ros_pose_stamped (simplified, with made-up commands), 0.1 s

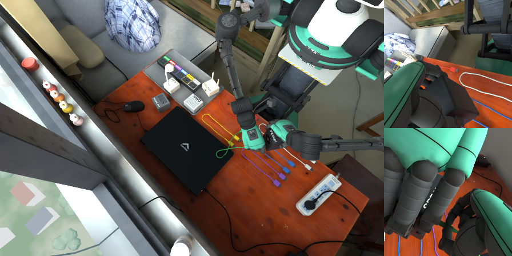R 538 94 97, -24 18 -95, 52 86 3, 0, tips 18 36 106, 19 53 108, 6 45 63, -10 43 55, -23 42 50. L 476 131 147, 0 0 -100, 62 79 0, 59, tips 15 -9 124, 21 -84 125, 4 -83 125, -13 -82 122, -27 -82 109. Base. Camera 906 104 878, -26 -31 -91, -71 70 -3
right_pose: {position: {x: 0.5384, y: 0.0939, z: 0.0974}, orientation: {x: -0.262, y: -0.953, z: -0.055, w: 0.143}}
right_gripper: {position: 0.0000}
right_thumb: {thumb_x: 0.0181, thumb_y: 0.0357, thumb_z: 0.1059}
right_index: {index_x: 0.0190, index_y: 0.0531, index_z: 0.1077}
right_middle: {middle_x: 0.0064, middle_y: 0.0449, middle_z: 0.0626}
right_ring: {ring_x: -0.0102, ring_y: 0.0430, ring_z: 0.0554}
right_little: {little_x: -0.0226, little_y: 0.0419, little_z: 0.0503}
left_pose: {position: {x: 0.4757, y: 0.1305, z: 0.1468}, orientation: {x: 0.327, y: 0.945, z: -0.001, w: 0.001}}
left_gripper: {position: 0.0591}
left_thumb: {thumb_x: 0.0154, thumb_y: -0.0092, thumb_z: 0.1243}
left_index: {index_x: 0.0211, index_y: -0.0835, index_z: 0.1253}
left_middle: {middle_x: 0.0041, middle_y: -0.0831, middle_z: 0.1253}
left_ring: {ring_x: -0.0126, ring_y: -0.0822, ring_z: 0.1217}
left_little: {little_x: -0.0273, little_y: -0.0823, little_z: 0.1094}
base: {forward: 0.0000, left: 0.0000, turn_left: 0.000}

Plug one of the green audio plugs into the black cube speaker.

right_pose: {position: {x: 0.5376, y: 0.0941, z: 0.1000}, orientation: {x: -0.262, y: -0.953, z: -0.056, w: 0.143}}
right_gripper: {position: 0.0005}
right_thumb: {thumb_x: 0.0218, thumb_y: 0.0623, thumb_z: 0.0872}
right_index: {index_x: 0.0261, index_y: 0.0278, index_z: 0.0821}
right_middle: {middle_x: 0.0064, middle_y: 0.0449, middle_z: 0.0624}
right_little: {little_x: -0.0223, little_y: 0.0418, little_z: 0.0504}
left_pose: {position: {x: 0.4757, y: 0.1301, z: 0.1479}, orientation: {x: 0.326, y: 0.945, z: -0.001, w: 0.003}}
left_gripper: {position: 0.0440}
left_thumb: {thumb_x: 0.0189, thumb_y: -0.0682, thumb_z: 0.1012}
left_index: {index_x: 0.0205, index_y: -0.0491, index_z: 0.1172}
left_middle: {middle_x: 0.0046, middle_y: -0.0656, middle_z: 0.1213}
left_ring: {ring_x: -0.0120, ring_y: -0.0731, ring_z: 0.1206}
left_little: {little_x: -0.0274, little_y: -0.0801, little_z: 0.1093}
